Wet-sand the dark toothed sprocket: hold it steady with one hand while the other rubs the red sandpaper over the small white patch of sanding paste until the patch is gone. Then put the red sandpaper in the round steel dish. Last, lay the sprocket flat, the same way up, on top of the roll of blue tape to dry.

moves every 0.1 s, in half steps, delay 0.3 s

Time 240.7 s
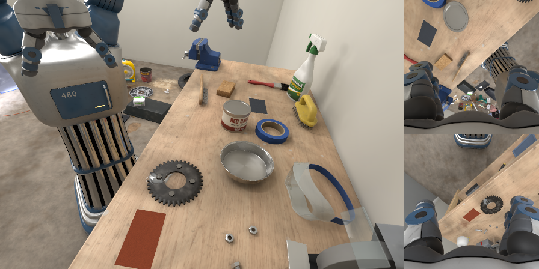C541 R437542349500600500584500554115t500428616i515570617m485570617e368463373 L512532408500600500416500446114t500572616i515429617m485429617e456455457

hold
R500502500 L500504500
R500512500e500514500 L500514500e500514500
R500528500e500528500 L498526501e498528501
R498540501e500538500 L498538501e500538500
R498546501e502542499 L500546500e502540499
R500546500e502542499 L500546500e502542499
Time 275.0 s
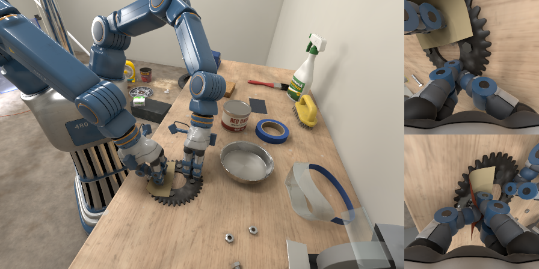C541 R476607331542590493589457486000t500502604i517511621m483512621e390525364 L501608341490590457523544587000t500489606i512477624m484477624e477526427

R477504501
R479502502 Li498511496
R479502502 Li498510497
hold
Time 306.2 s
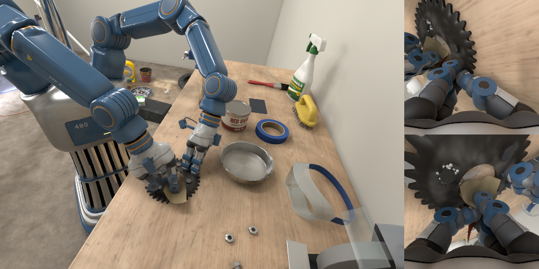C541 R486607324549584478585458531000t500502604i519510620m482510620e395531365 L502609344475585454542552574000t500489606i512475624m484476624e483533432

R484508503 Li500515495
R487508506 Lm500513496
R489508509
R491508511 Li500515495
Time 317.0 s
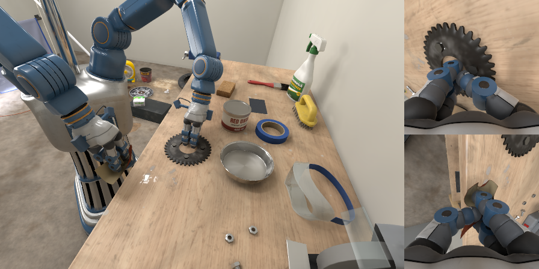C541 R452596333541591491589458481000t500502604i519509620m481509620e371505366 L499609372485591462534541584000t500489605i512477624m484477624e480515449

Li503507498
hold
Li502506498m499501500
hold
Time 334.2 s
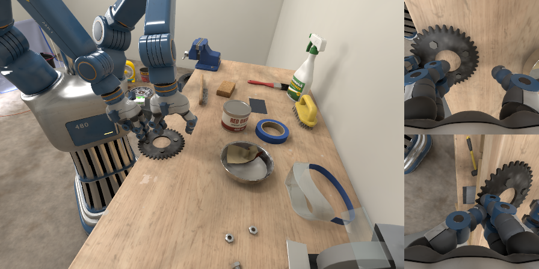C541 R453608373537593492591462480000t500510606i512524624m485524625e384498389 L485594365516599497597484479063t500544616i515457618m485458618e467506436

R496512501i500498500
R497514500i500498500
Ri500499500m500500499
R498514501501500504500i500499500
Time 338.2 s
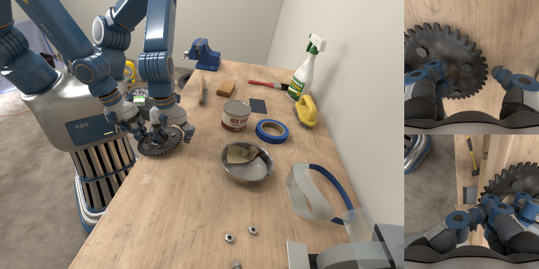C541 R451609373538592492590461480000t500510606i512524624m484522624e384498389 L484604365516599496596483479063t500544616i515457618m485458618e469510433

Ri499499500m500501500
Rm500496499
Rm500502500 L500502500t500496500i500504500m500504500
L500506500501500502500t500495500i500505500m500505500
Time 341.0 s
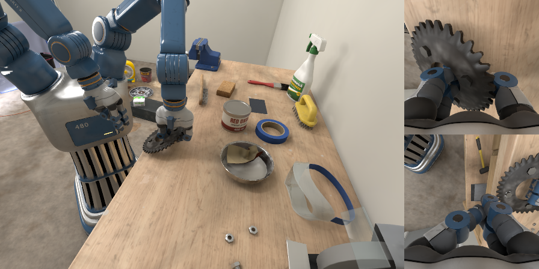C541 R436596373529595493592470475000t500510606i512524624m484522624e370489391 L487604365500600500598500479000t500508608i513485613m487487613e473515433

R472470492502506509500i499501500 L507494499502500512500
R485484497502502506500
R494494500t500501499i500502500 Lt500497499m497506497
L500496500501500502500t500496498i503505498
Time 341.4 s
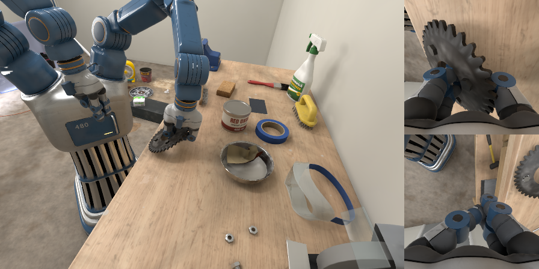C541 R427586370518598494593481468000t500510606i513523624m484522624e360485392 L490602364486599503597514479000t500506608i513489612m486491612e477520432

Rt500500499i500497499 Lm497507496
Ri500501500
Rt500501499i500497499 Lt500496498i503505498m497508496
Rt500501500i500502500 L498488501500498503500
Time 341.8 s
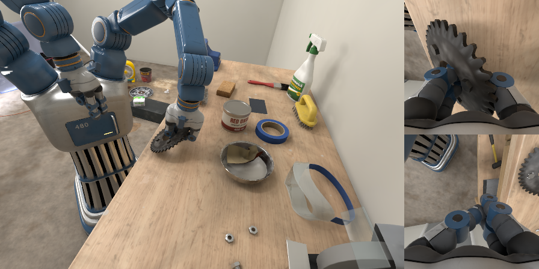C541 R426585370516598495593483468000t500510606i513523624m484522624e358484392 L490602364484599504597516480000t500505608i513490612m486492613e477522432

Rt500501499 L500474503501496507500m497508495
Ri500503500 L504464505501492510500t500495497i503506497m497509494
Rt500500499 L510464505502488512500t500495496
Rt500498502 L515466506501482510500t500495496
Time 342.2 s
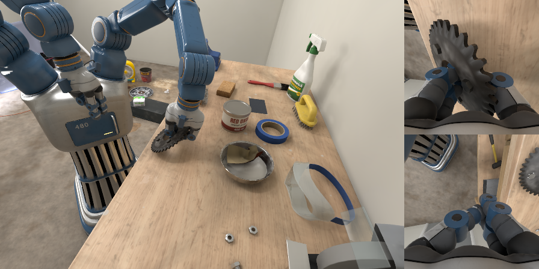C541 R426585370516598495593483468000t500509607i513522624m484522624e358484392 L490601364482598504596518481000t500505609i514491613m486493613e477522432

Rt500501499 L516470507499476508500t500494496i501507496m500507496
L525468511498468510500
L533466514499462511500
L540464516498456513500i500507495m500508494
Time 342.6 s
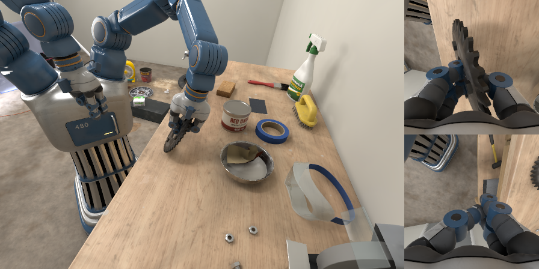C541 R426585370516598495593483468000t500509607i514523624m484522624e358484392 L492594365474597502596526492000t500504609i515492613m484495612e478522433

L540462516498454513500t500493495
Ri499502500 L541464518498454513500m501508495
L544470518499454511500
L545476519498454507500m501508495
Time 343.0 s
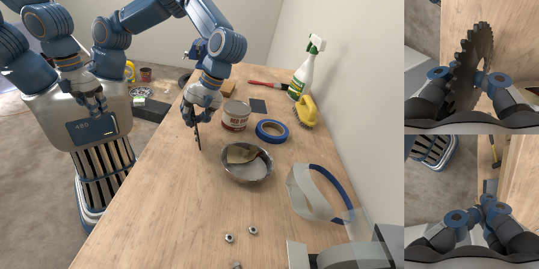C541 R426585370516598495593483468000t500509606i514523624m484522624e358484392 L500587368467594491592534521000t500504610i515493613m484495613e480521438

L545480519497454503500m501509495
L546484521498454501500t500492494
L548490523500454500500
L549494521499452498500
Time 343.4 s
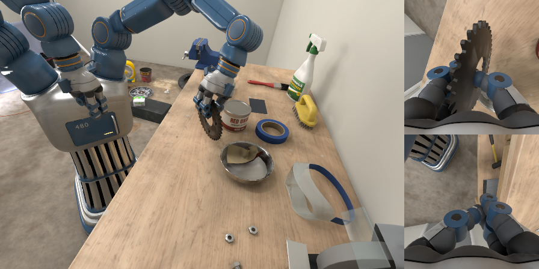C541 R426585370516598495593483468000t500509606i513523624m484522624e358484392 L510582372466591478576541550000t500504610i516493612m484495613e481520443

L549494521499452498500t500492493i500507496m501509495
L551492523500454500500
L551494523500454500500m501510495
L551494523499452498500i499507495
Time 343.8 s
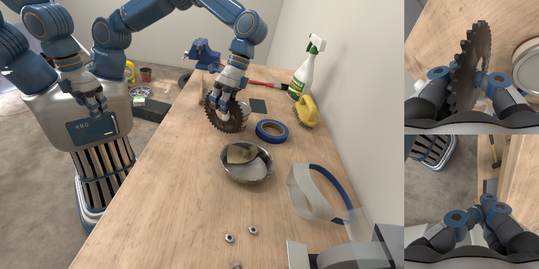C541 R426585370516598495593483468000t500509606i513523624m484522624e358484392 L521580376476591466553541574000t500504610i516493613m484496614e481517449

L549494524499452498500m501510494
L549494521499452498500t500491492
L549498521500454500500
L552502521500454500500
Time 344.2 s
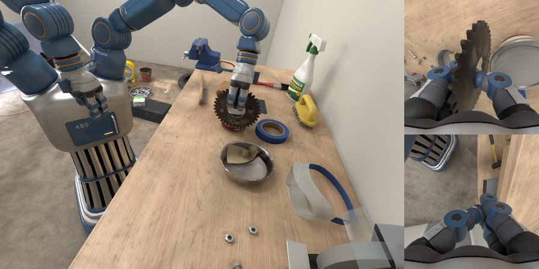C541 R426585370516598495593483468000t500509606i513523624m484522624e358484392 L532580381490591460523542588000t500505610i516494613m484497615e481515453

L553504523503454500500t500491493
L556506523504454502500i499507495
L558510522506456500500
L556514520506458500500m502510493
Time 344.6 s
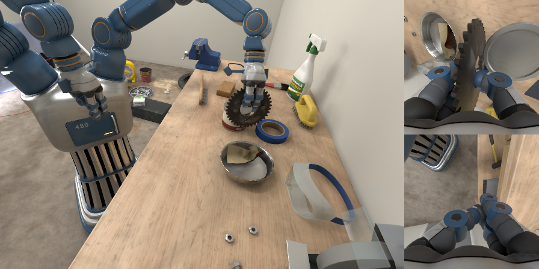C541 R426585370516598495593483468000t500509606i513523624m484522624e358484392 L544581385504591458490542590000t500504610i516493613m484497615e481515453

L555516519507460502500
L547514515507464502500m502510493
L539512512506470500500i500507495
Ri499497499 L528506508503478500500
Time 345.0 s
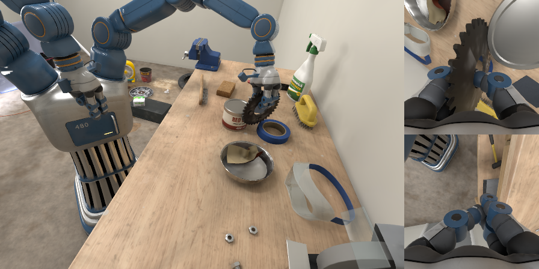C541 R426585370517598495593483468000t500509606i513523624m484522624e358484392 L555584389515592464463539584000t500504610i516494613m483498615e483519449

Ri499501500 L516502507502486499500
L508500506502492499500
L503496503
hold
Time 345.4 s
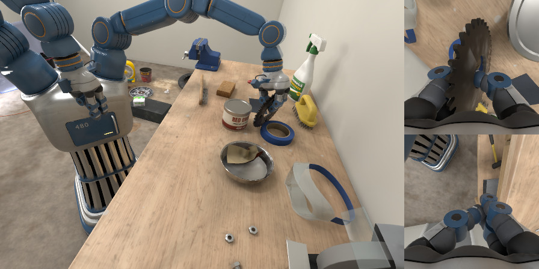C541 R426585370516598495593483468000t500509606i513522624m484522624e358484392 L565588392521594472443534574000t500504610i516494613m483499615e485528444

hold
hold
Lm503510493
hold
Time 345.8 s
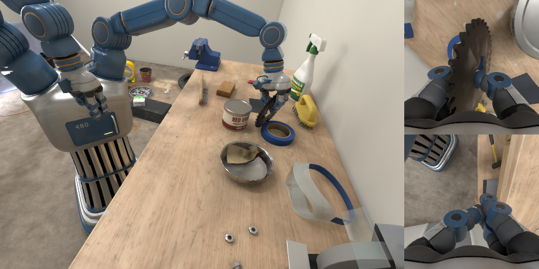C541 R426585370516598495593483468000t500509606i513522624m484522624e358484392 L566588392522594474441534573000t500504610i516494613m483499615e486529443

Ri499502500 L497494503
hold
L498494501
hold
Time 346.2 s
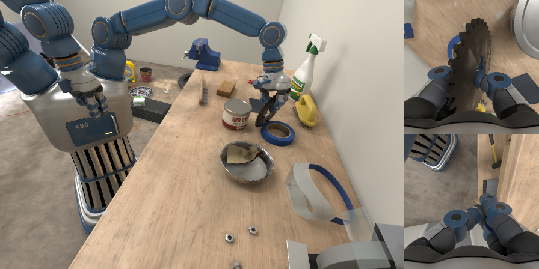C541 R426585370516598495593483468000t500509606i513523624m484522624e358484392 L566588392522594473441534573000t500504610i516494613m483499615e485529443

hold
L497482503500502500500
L497470503496502498500
L500466500495502497500
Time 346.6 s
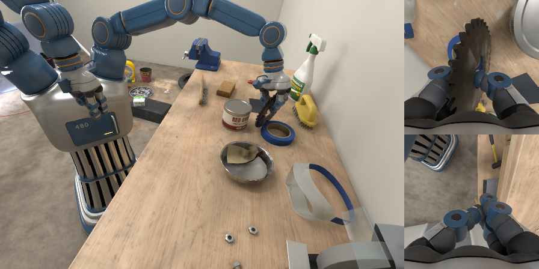C541 R426585370516598495593483468000t500509606i513523624m484522624e358484392 L566588393522594473441534573000t500504610i516494613m483499615e485528443

L503470497495504497500m504510493
L512480490492504494500
L520488483491504492500
L522492476489504491500
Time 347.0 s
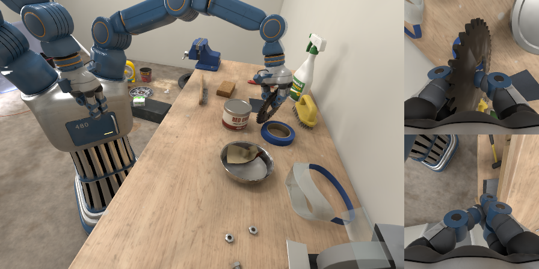C541 R426585370517598495593483468000t500509606i513523624m484522624e358484392 L566583392523593470443537573000t500504610i516494613m483499615e485526444

L525494474488504492500m504511492
L523496478489504493500t499492493
L519498482491504492500t499492493
L511500488t499492493
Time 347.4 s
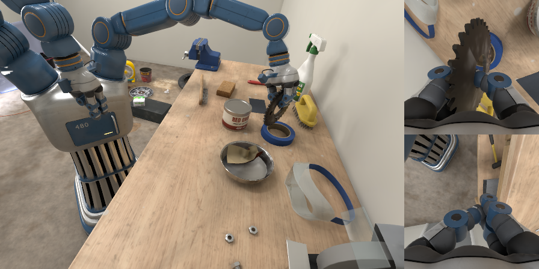C541 R426585370516598495593483468000t500509606i513523624m484522624e358484392 L570581388527589463448546572000t500504610i516494613m483499615e486529443

L506504495497500497500t499491493
L503512497t499491493
L498514501t499491493
L495510507501500502500t499491493
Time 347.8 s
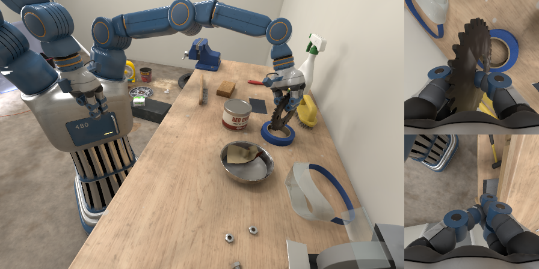C541 R426585370517598495593483468000t500509606i513523624m484522624e358484392 L574582384530586458451552570000t500504610i516494613m483500615e488537441

L493502511504502502500t499491493i499507495
L489500515507502505500t499491493
L487498519508500506500t499491493
L487498519510500505500t499491493m504511492
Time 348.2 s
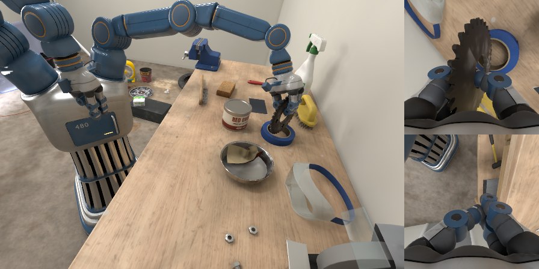C541 R426585370516598495593483468000t500509606i513523624m484522624e358484392 L574585385529586458451552570000t500504611i516494613m483499615e488537441

L486498520511502507500t499491493
Rt500502499i499501500 L486498520509502508500t499491493
L487498519509502508500t499491493m504512492
L487498519511502507500t499491493
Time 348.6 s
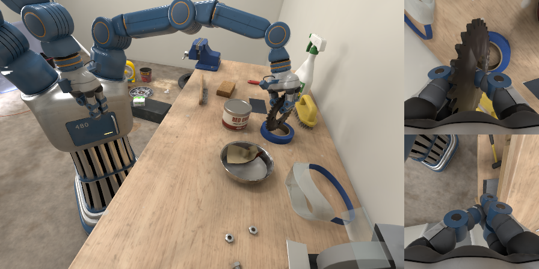C541 R426585370516598495593483468000t500509606i513523624m484522624e358484392 L572586388526589463450545574000t500504611i516494613m483499615e488536442

Rt500501500 L487498519511502507500t499491493m504512491
Rt500501499 L486498520511500507500t499489492i499511497m504514489
L487498519508500506500t499489492i499512498
Ri499496499 L490496513507502505500t499489492
